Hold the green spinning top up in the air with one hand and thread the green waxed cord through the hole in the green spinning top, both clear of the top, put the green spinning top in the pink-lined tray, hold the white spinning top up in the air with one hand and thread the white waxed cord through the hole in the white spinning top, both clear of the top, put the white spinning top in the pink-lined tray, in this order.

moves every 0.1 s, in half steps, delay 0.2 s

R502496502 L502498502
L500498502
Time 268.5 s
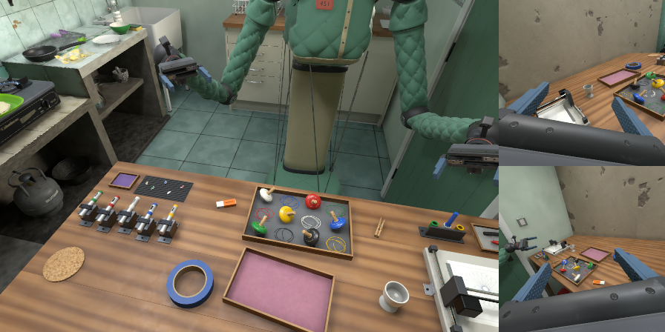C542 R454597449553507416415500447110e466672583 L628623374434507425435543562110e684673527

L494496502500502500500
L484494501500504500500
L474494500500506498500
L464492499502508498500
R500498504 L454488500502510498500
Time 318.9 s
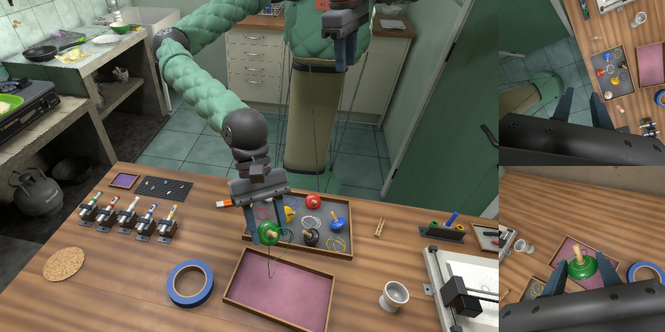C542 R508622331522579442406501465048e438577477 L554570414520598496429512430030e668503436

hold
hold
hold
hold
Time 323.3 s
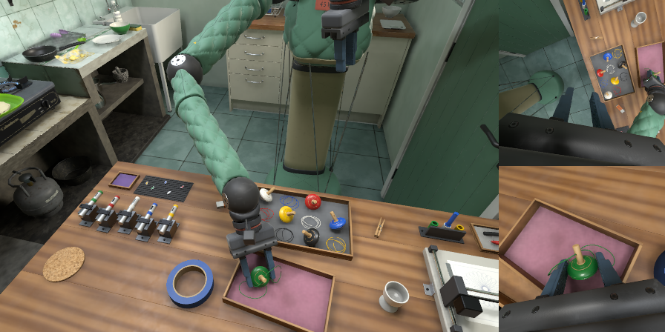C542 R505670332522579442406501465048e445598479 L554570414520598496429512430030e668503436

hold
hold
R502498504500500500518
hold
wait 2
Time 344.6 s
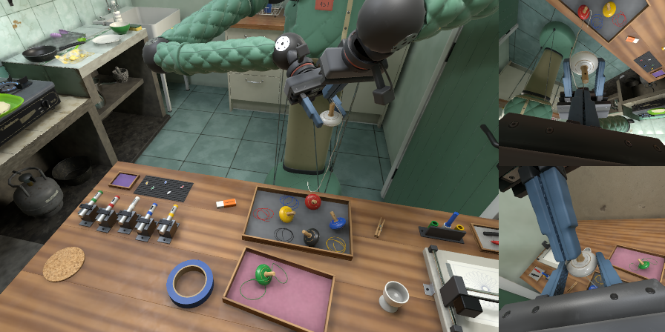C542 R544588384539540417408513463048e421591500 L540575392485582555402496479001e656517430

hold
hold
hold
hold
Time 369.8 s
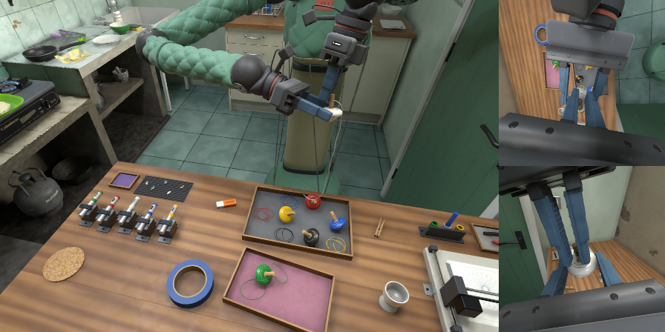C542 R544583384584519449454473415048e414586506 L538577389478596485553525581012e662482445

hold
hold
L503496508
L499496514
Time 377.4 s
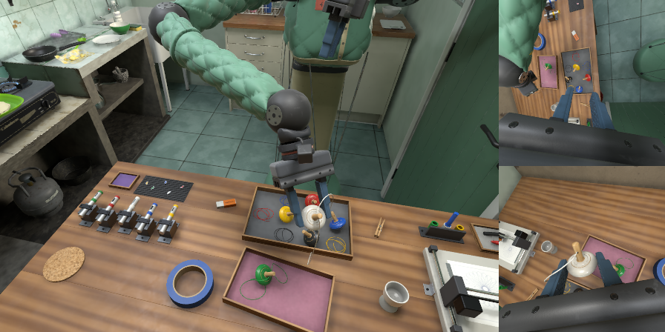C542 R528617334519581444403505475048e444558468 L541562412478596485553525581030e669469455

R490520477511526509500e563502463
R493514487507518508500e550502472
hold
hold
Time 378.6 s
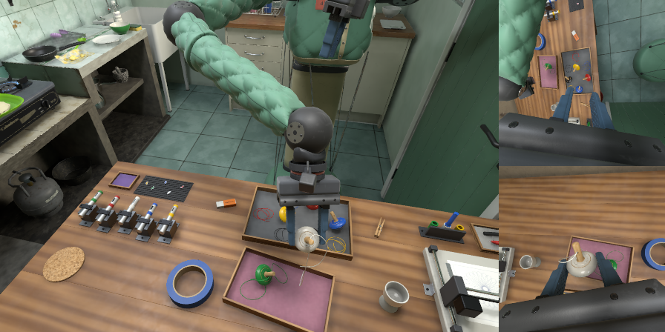C542 R526623329502586449400500495048e454556462 L541562412478596485553525581030e669469455

hold
hold
hold
hold
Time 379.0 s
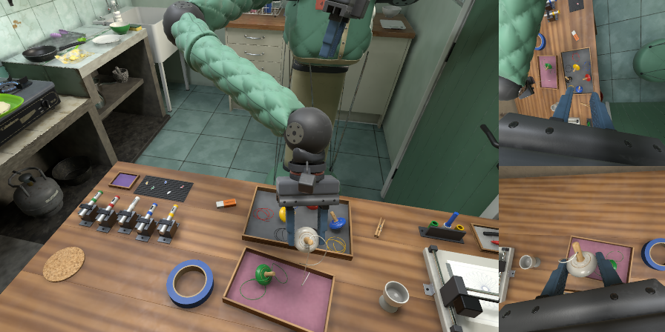C542 R525623329502586449400500495048e454556462 L541562412478596485553525581030e669468455

hold
hold
hold
hold
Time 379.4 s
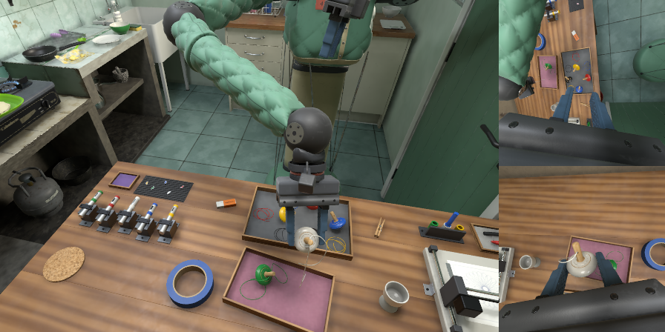C542 R525623329502586449400500495048e454556462 L541562412478596485553525581030e669469455

hold
hold
hold
hold
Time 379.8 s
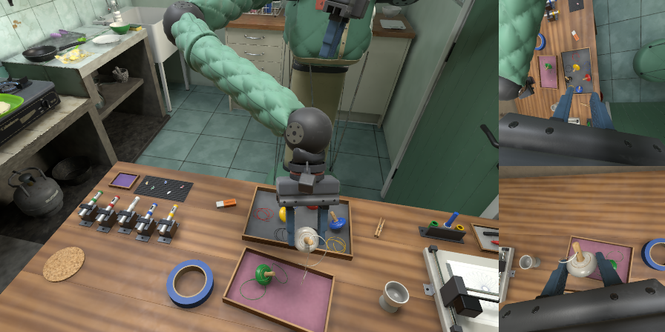C542 R525623329502586449400500495048e454556462 L541562412478596485553525581030e669469455

hold
hold
hold
hold
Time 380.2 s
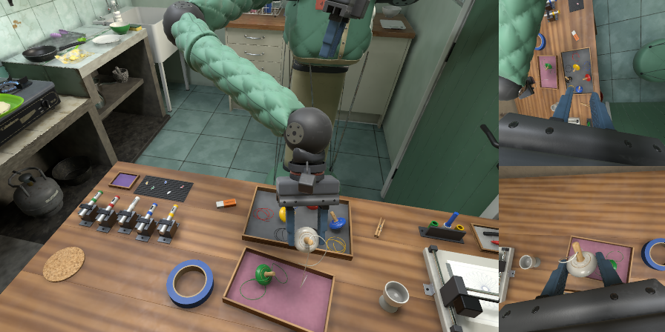C542 R525623329502586449400500495048e454556462 L541562412478596485553525581030e669469455

hold
hold
hold
hold
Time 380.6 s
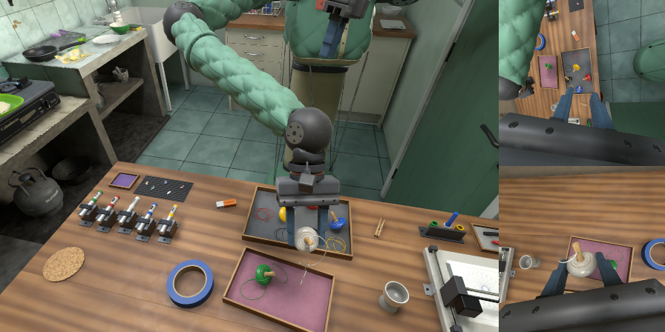C542 R525623329502586449400500495048e454556462 L541562412478596485553525581030e669469455

hold
hold
hold
hold
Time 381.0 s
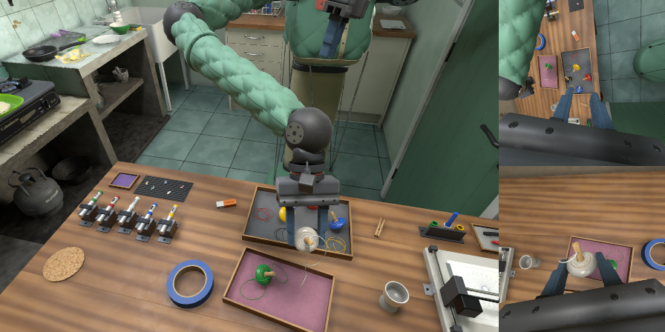C542 R525623329502586449400500495048e454556462 L541562412478596485553525581030e669469455

hold
hold
hold
hold
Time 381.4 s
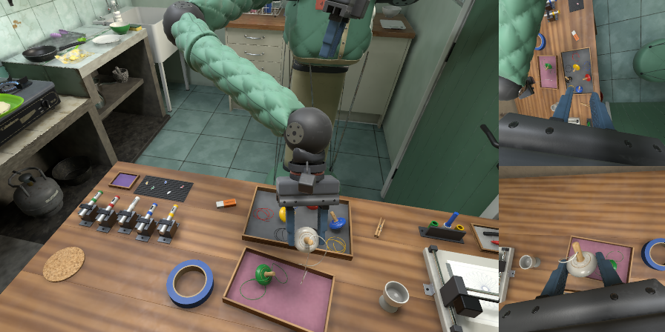C542 R525623329502586449400500495048e454556462 L541562412478596485553525581030e669469455

hold
hold
hold
hold
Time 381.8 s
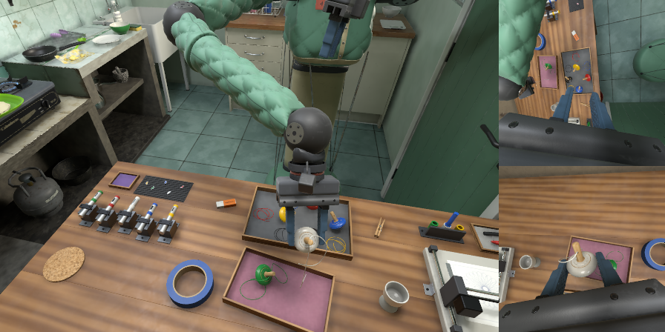C542 R525623329502586449400500495048e454556462 L541562412478596485553525581030e669469455

hold
hold
R502498502
R504506502
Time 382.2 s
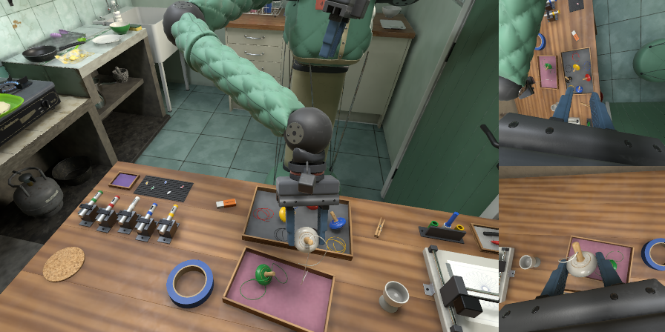C542 R525623329502586449400500495048e454556462 L541562412478596485553525581030e669469455

R506520504
R510544503
R512564503
R514576503
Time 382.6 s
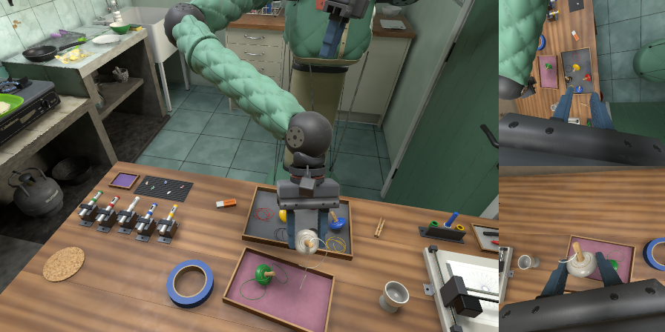C542 R526628329502586449400500495048e455559462 L541562412478596485553525581030e669469455

R512578503
R514580505
R516580505
R516580505e545552486
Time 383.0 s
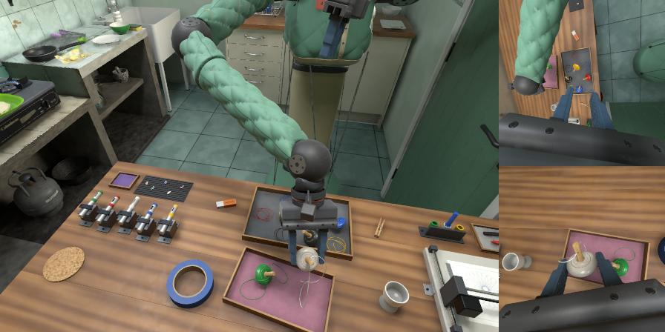C542 R529645329502586449400500495048e459568461 L541562412478596485553525581030e669469455

R512578505e545548486
R510562503
R508548503
R504536504
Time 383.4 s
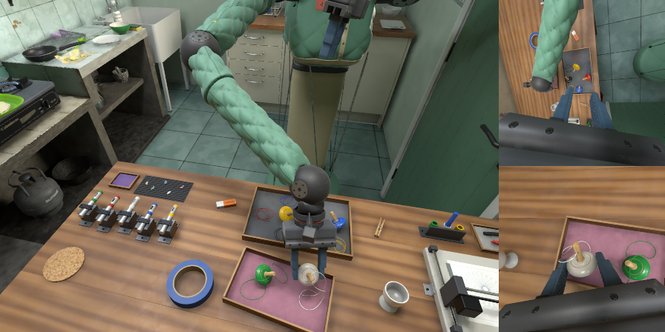C542 R531661329502586449400500495048e464576460 L541562412478596485553525581030e669469455

R500526504
R500522504
R502518504
R502508502
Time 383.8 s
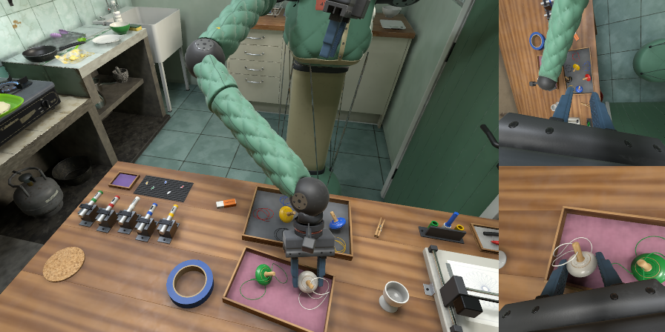C542 R532668329502586449400500495048e465579460 L541562412478596485553525581030e669469455

R500500502
hold
hold
hold
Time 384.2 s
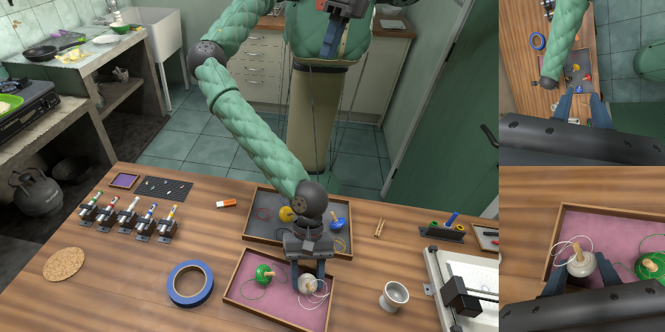C542 R532670329502586449400500495048e466581460 L541562412478596485553525581030e669469455

hold
hold
R498496502
hold
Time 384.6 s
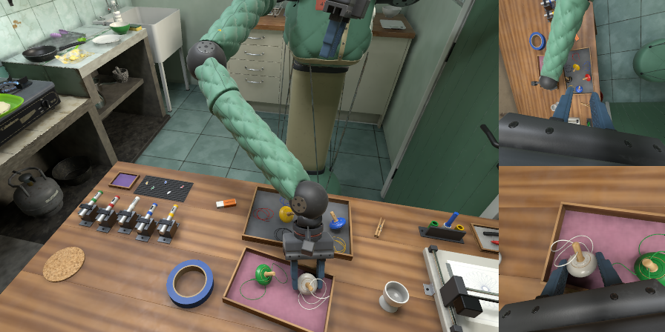C542 R532670329502586449400500495048e466581460 L541562412478596485553525581030e669469455

hold
hold
hold
hold
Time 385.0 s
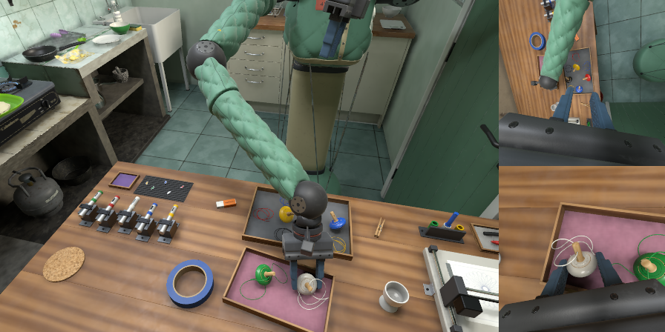C542 R532670329502586449400500495048e466581460 L541562412478596485553525581030e669469455

hold
R502496504500500500518
hold
hold
R500496502
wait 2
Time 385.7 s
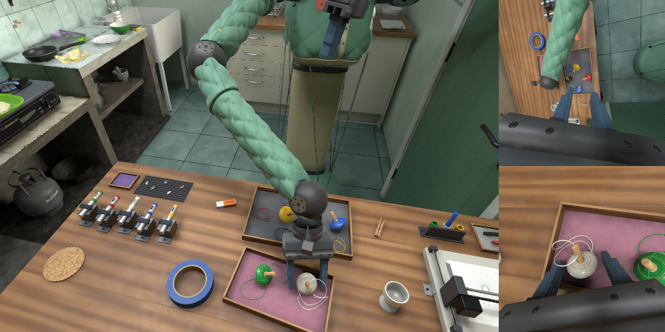C542 R532670329502586449400500495066e466581460 L541562412478596485553525581030e669469455

R500490504
R501480508
R501464512
R499448516
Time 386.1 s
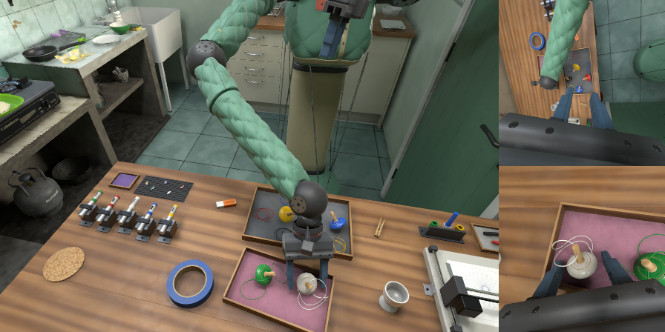C542 R532670329502586449400500495066e466581460 L541562412478596485553525581030e669469455

R500430520
R500414526
R500402528e480454502
R498398530
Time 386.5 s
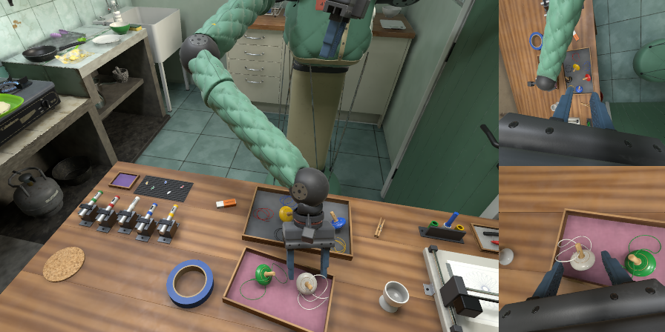C542 R532658332502586448400500495066e459573462 L541562412478596485553525581030e670469455

R500402528
R502410526
R502432520
R501450514
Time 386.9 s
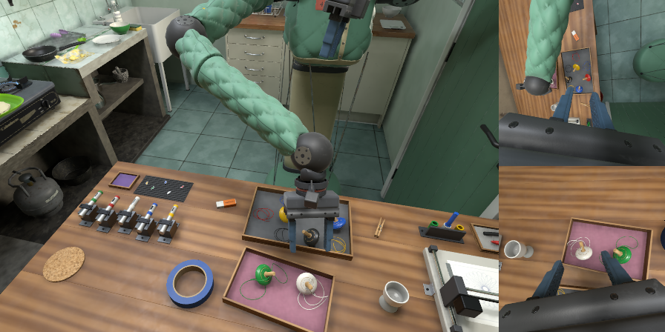C542 R531638338502586448400500495066e451562464 L541562412478596485553525581030e669469455

R503472508
R502486504
hold
hold
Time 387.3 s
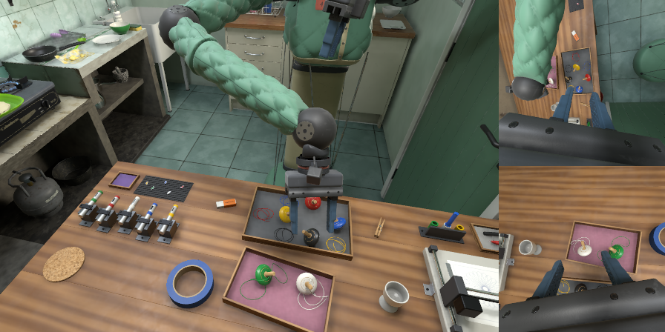C542 R531629340502586449400500495066e450559465 L541562412478596485553525581030e669469455

hold
hold
hold
R502496504
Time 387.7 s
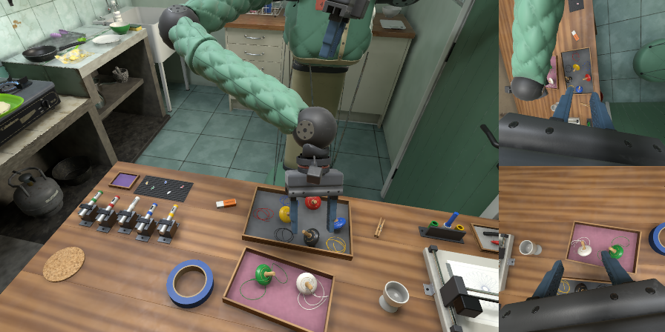C542 R531629340502586449400500495066e450559465 L541562412478596485553525581030e669469455

hold
R502496502
R502496502
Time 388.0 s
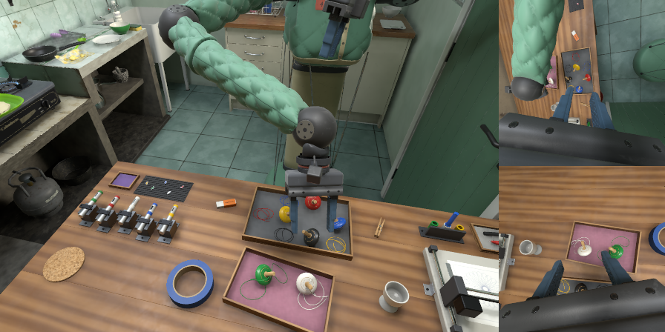C542 R531629340502586449400500495066e450559465 L541562412478596485553525581030e669469455

done
